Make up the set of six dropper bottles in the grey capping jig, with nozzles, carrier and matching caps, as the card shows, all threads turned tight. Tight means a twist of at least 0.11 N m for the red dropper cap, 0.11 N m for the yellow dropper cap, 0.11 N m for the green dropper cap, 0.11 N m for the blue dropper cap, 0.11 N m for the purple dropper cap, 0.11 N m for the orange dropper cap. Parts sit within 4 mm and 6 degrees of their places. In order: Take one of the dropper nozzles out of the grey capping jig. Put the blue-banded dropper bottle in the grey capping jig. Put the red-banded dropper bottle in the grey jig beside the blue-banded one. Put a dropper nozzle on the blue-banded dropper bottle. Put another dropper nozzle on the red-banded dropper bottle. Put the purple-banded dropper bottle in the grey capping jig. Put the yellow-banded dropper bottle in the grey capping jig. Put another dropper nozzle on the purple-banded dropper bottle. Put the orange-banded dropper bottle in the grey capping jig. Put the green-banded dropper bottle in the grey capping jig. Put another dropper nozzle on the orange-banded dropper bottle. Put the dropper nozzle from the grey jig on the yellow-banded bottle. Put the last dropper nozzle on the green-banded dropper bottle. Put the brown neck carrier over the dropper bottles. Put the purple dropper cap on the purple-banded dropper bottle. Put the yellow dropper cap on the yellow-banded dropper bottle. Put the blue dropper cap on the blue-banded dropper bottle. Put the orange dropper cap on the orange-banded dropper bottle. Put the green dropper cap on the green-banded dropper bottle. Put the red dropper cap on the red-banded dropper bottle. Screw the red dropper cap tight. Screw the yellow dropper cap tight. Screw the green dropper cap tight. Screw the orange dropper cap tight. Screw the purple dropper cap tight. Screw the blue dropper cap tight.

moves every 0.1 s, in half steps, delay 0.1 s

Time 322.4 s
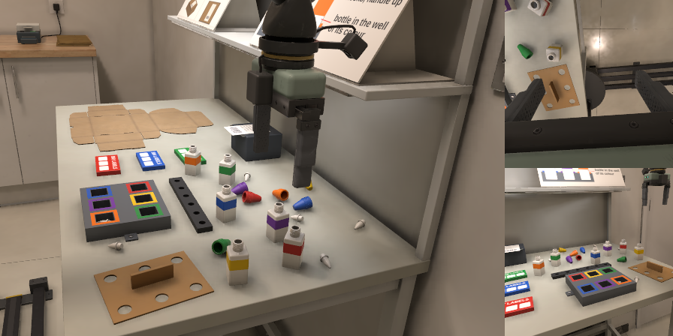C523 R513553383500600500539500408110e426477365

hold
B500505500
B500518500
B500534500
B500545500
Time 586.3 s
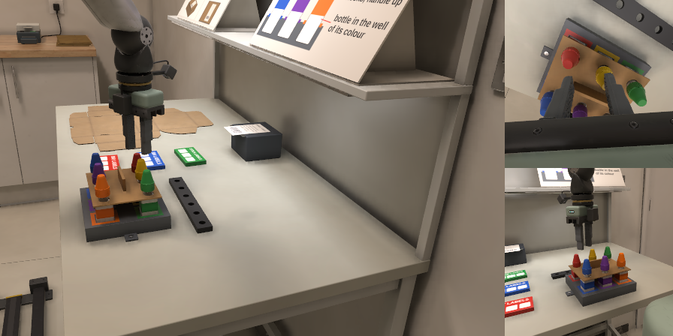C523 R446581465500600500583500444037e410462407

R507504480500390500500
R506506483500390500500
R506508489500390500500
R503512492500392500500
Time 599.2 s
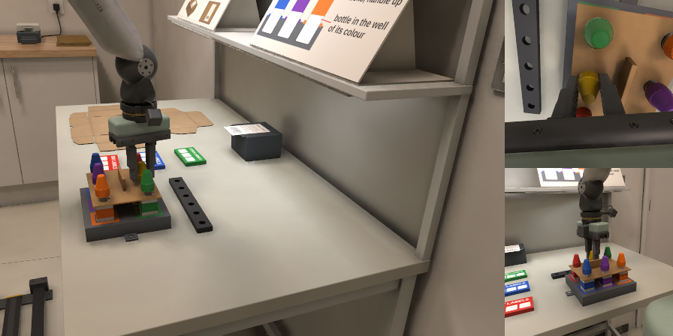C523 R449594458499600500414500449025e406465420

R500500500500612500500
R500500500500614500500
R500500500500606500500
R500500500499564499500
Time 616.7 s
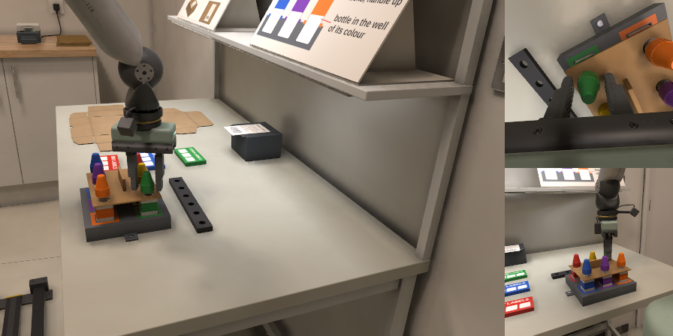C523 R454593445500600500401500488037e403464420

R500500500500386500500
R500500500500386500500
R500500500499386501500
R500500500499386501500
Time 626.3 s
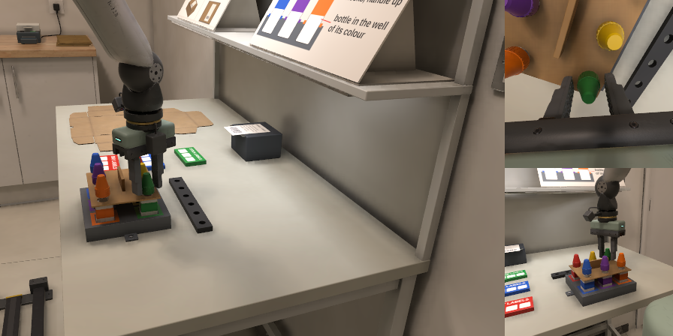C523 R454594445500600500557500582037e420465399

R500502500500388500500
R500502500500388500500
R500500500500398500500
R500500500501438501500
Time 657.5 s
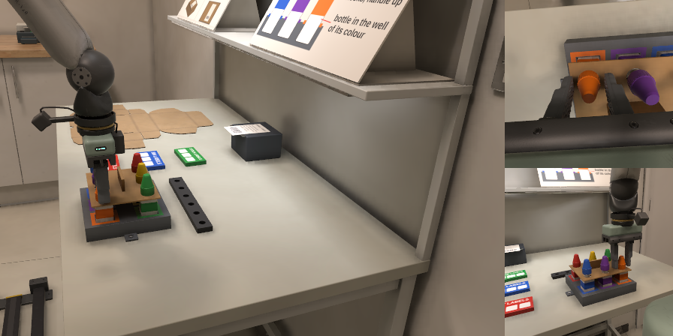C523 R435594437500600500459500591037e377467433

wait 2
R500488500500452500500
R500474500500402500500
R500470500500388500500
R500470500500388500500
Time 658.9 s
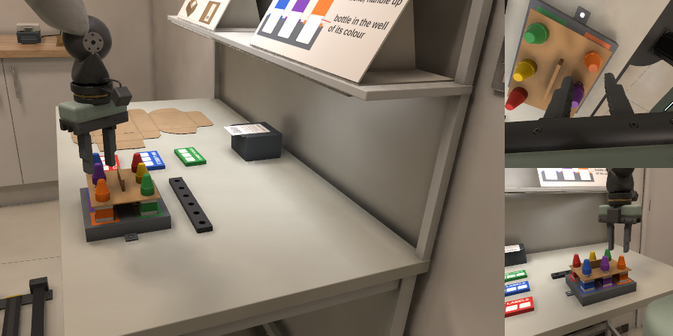C523 R434581440500600500452500412037e384456404

R489500524500388500500
R489500524500388500500
R489500524500388500500e498502513
R490500522500388500500e498502513
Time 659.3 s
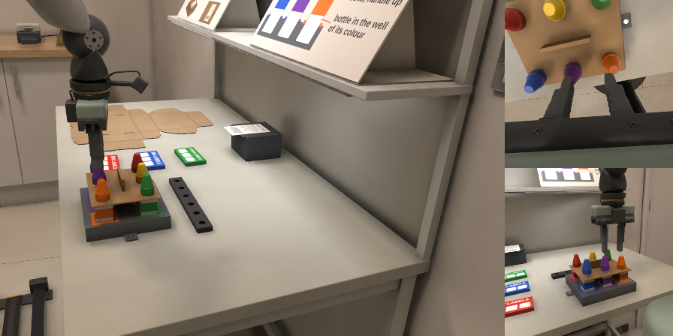C523 R431581445500600500537500407037e385456405

R490502522500388500500e502502509
R494504517500388500500
R495508513500386500500
R498512507500386500500
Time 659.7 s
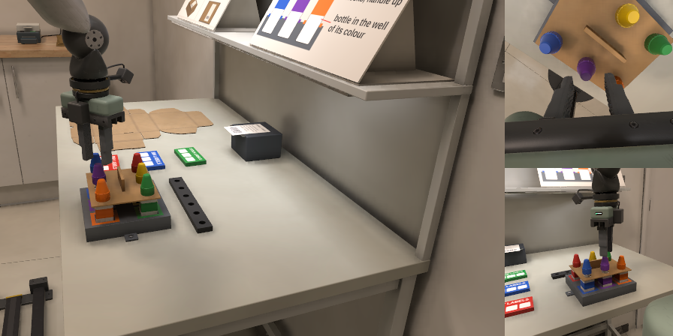C523 R429582449500600500595500469037e385456407

R500516503500388500500
R500520500500388500500
R500522500500388500500
R500522500501388499500
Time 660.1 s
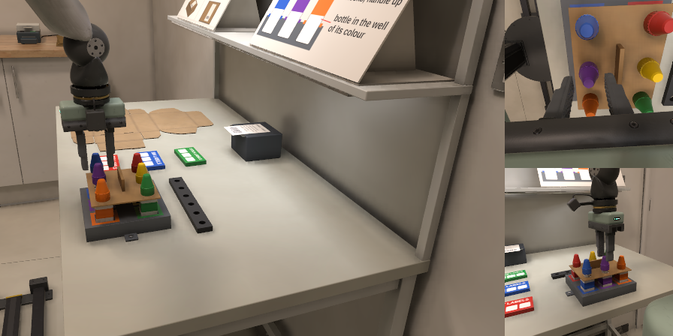C523 R429586450500600499585500553037e388457409

R500520500501386499500
R500520500500386500500e514506509
R500518500500388500500e514506509
R499514499500388500500
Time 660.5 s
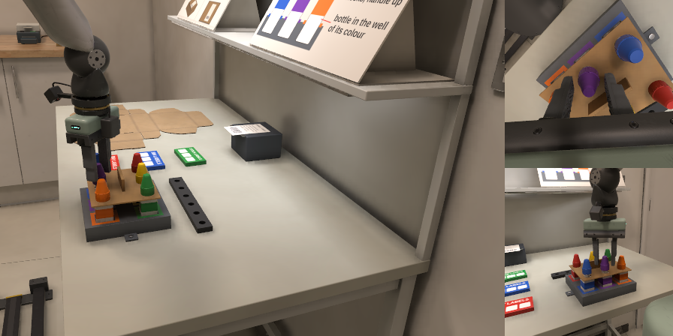C523 R429590450500600500513500599037e392458411

R500510500500388500500
R500508500500396500500
R500504500500436500500
R500500500500478500500
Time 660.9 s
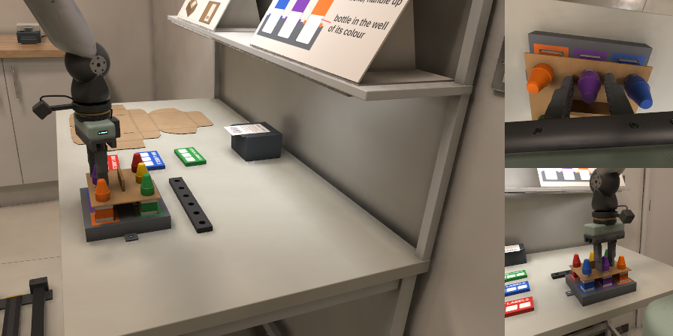C523 R429593450500600500439500579037e396459411

hold
hold
R500500500500502500484
hold
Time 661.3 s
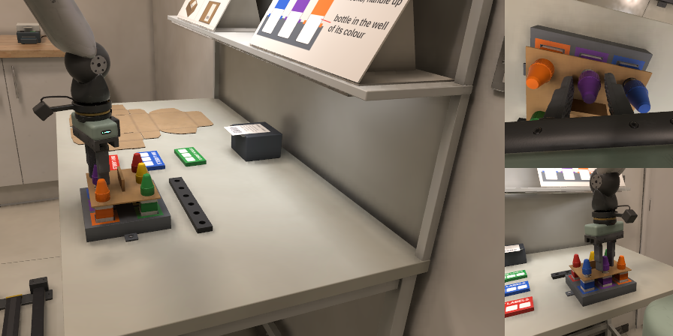C523 R429592450500600500436500576036e396459411

hold
hold
R500500500500508500494
R500500500500548500500
R500500500500592500500
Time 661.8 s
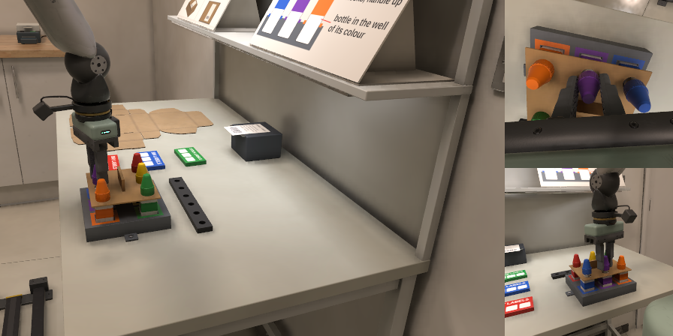C523 R429592450500600500438500578025e396459411

R500500500500612500500e482500513
R500500500500614500500
R500500500500614500500
R500500500500614500500
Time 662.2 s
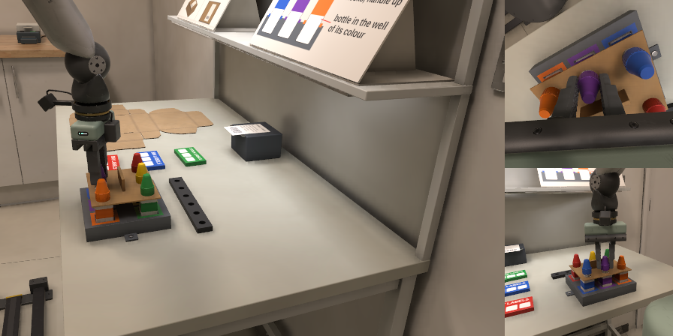C523 R429592450500600500512500599025e393459413

R500500500500614500500
R500500500500614500500e481502517
R500500500500614500500
R500502500499614499500
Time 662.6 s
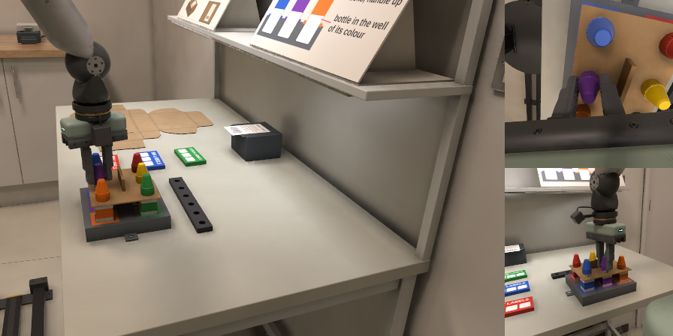C523 R429592450500600500585500553025e390460416

R500502500500614500500
R500500500500614500500
R500500500500614500500e476506522
R500500500500614500500
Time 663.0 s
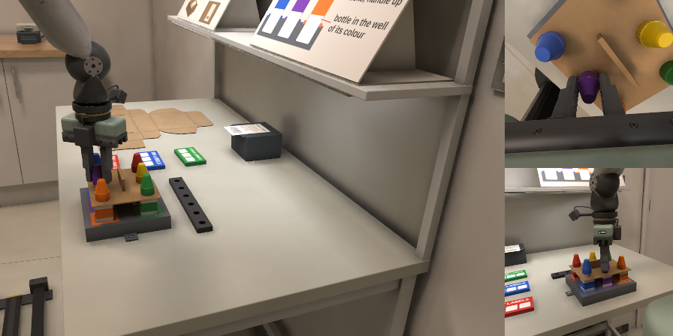C523 R429593450500600500595500468025e386460420

R500500500499614499500
R500502500500614500500
R500502500500614500500e469512528
R501500499500614500500
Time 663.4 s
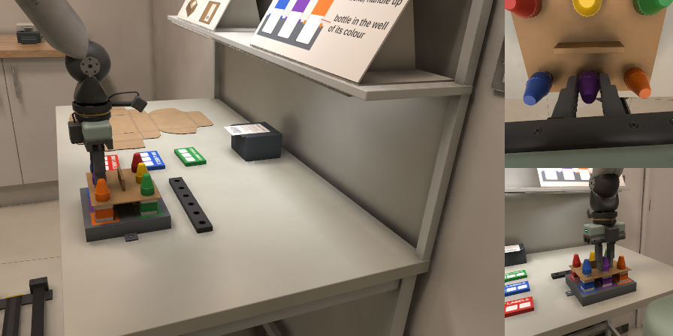C523 R429593450500600500545500411025e381462425

R500500500499612499500
R500500500500614500500e463520536
R500502500500614500500
R499502499500612500500
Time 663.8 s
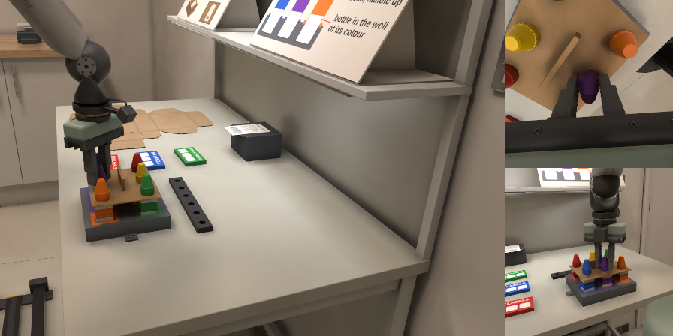C523 R429593450500600500449500414025e373466432

R499500499500614500500e457532542
R500500500499614501500
R500502500499614501500
R500502500500614500500
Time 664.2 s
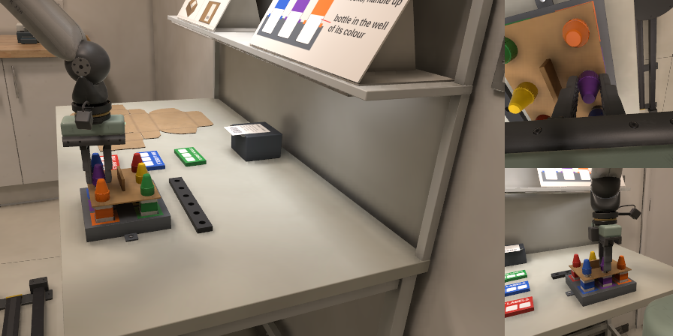C523 R429593450500600500401500484025e364472441

R499500499500614500500e457548542
R500500500500612500500
R500502500499614501500
R500502500499606501500
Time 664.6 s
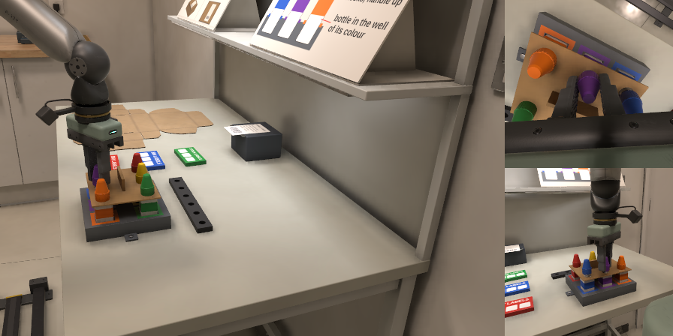C523 R429593450500600501425500566025e355483450

R500500500500564500500
R500500500500522500500
hold
hold
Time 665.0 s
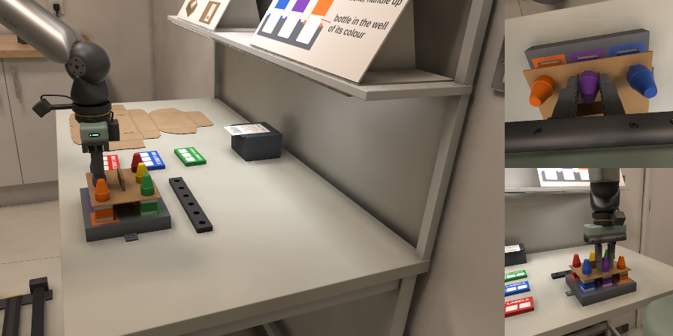C523 R429593450500600500468500595025e351489455

R500500500500498500512
hold
R500500500500492500500
R500500500500452500500
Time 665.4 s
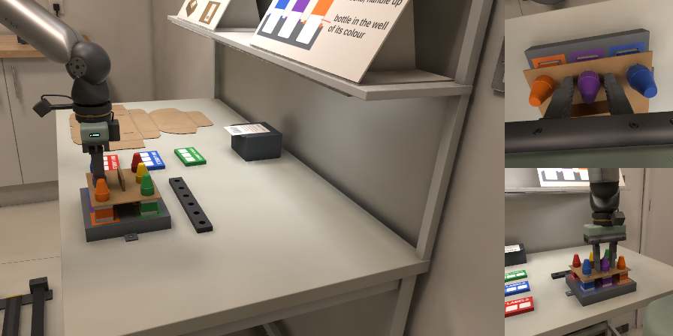C523 R429593450500600500467500594037e351489455

R499500499500408500500e521462473
R500500497500388500500
R500500500500386500500
R501498501500386500500e536456459
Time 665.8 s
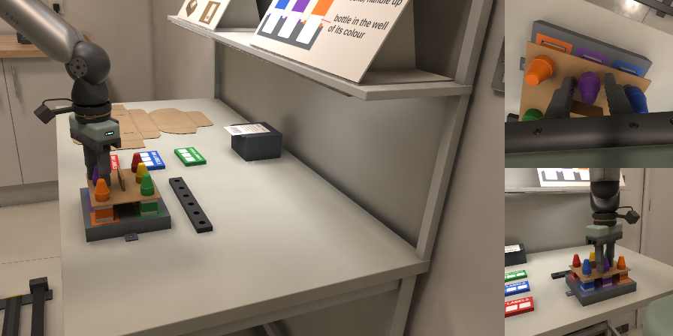C523 R429593450500600500420500560037e356482450

R500498500500386500500
R500500500500386500500
R500500500500386500500e542464460
R500500500500386500500
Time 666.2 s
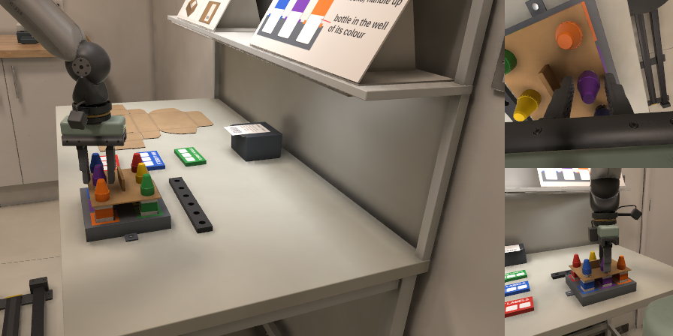C523 R429593450500600500403500476037e365472440

R499500499501388501500
R500500500501388501500e536478465
R500500500500386500500
R500500500499386499500
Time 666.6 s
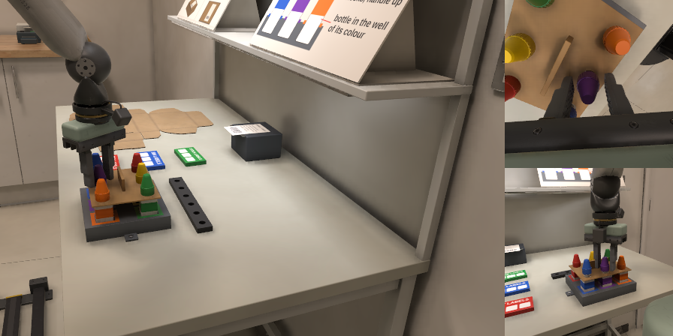C523 R429593450499600500457500410037e374466431

R501498499500386500500
R500500500500386500500
R500500500500388500500e525492480
R500500500499388501500
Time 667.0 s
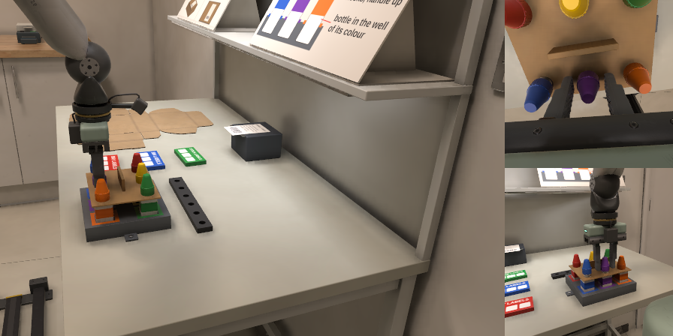C523 R429593450500600500544500410037e381462424

R499500501500386500500
R500500500500386500500
R500500500500386500500
R500500500500386500500e515496487
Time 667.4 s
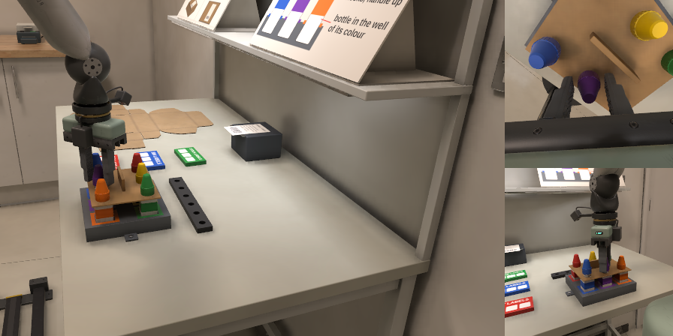C523 R429593450500600500597500477037e387461420

R500500500500386500500
R500500500500388500500
R501500499500388500500
R500500500500386500500
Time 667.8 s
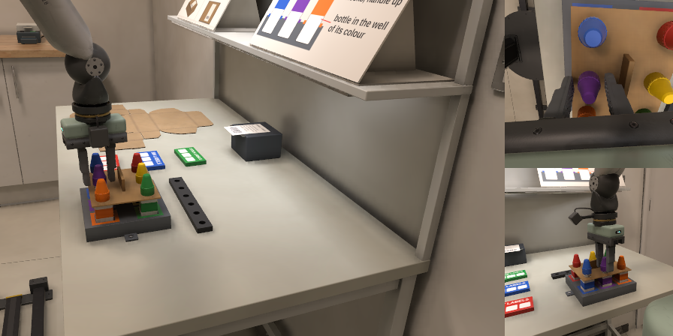C523 R429593450500600500580500560037e391460417

R500500500500386500500
R500500500500386500500e509498489
R500500500500386500500
R499500501500386500500
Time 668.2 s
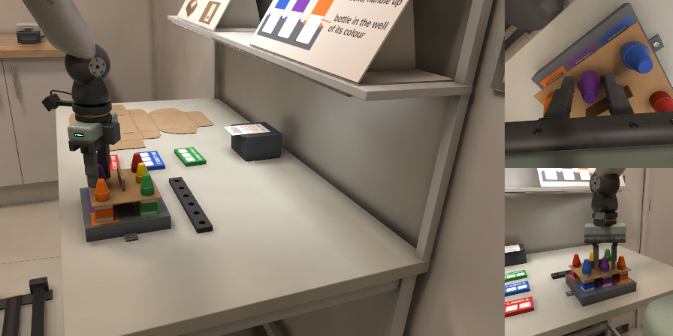C523 R429593450500600500503500600037e394459413

R500500500500394500500
R500500500500436500500
R500500500501480501500
hold
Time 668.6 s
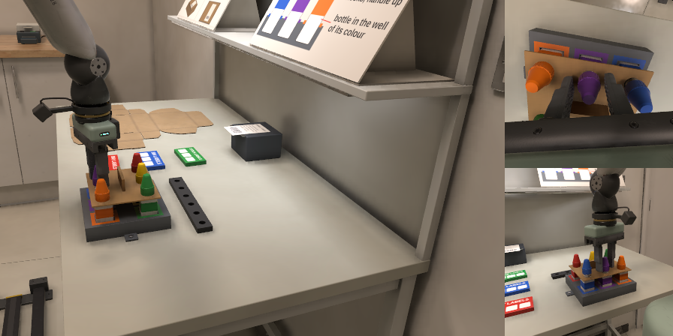C523 R429593450500600500437500577037e397459411

hold
R500500500500500500484
hold
hold
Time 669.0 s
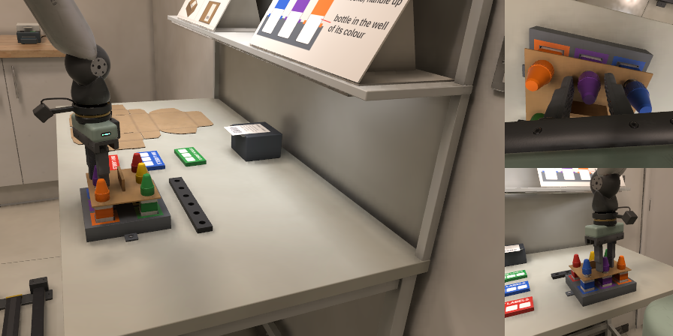C523 R429593450500600500436500577037e397459411

hold
R500500500500508500500
R500500500500550500495
R500500500500594500500
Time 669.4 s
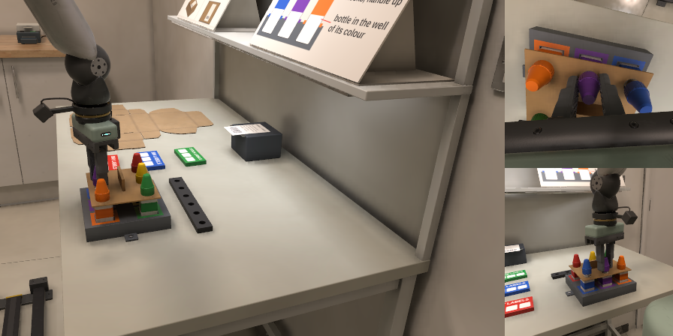C523 R429593450500600500437500578025e397459411

R500500500500610500500e481500517
R500500500500612500500
R500500500499614499500
R500500500499614499500
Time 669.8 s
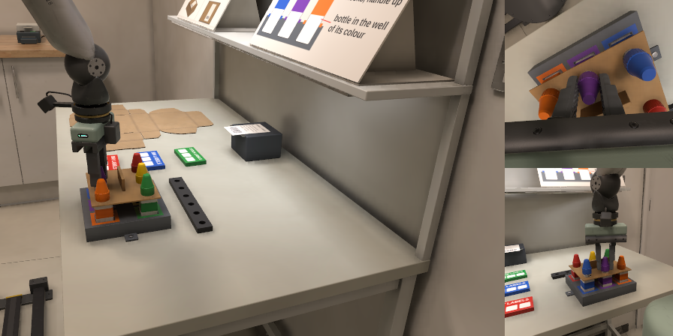C523 R429593450500600501512499599025e393459414

R500500500500614500500
R501500499500614500500
R501500499499614501500e479506519
R501500499499614501500
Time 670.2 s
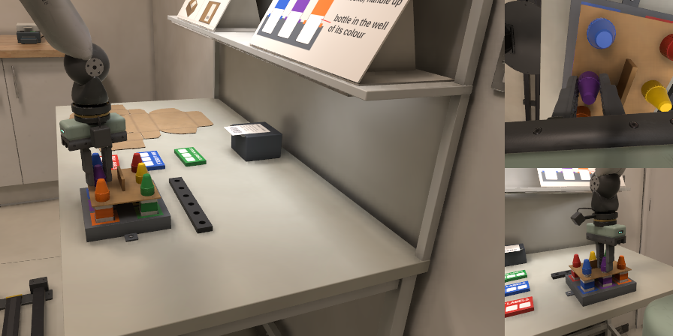C523 R429593450501600500584499554025e390460416

R500500500499614499500
R500500500499614499500
R499502499500614500500e478506523
R500502497500614500500
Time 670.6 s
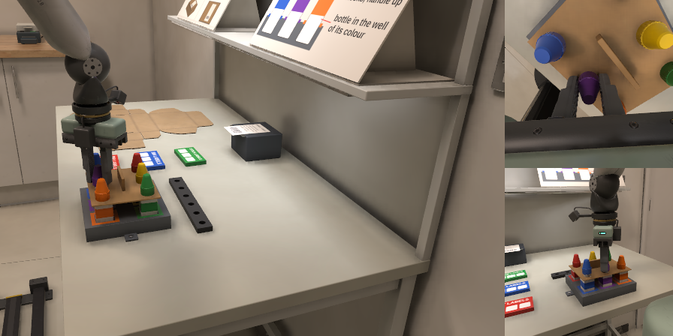C523 R429593450500600500595500468025e386461420

R499500499499614501500
R500500500499614501500
R500500500500614500500e469512531
R499500499500614500500
